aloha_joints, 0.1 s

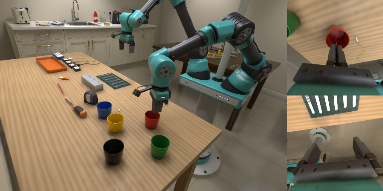R joints 15 18 108 -25 51 0, 508 -489 208, 0 0 -100, 0 -100 0, 94. L joints -20 62 65 -21 62 -1, 763 31 99, -1 0 -100, -54 -84 0, 5. Camera 1240 378 489, -65 -58 -49, -70 70 9
[-0.343, 1.081, 1.141, -0.374, 1.083, -0.017, 0.05, 0.263, 0.310, 1.892, -0.439, 0.894, 0.006, 1.00]

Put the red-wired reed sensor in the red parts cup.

[-0.339, 1.122, 1.140, -0.385, 1.033, -0.002, 0.00, 0.263, 0.310, 1.892, -0.438, 0.894, 0.006, 1.00]
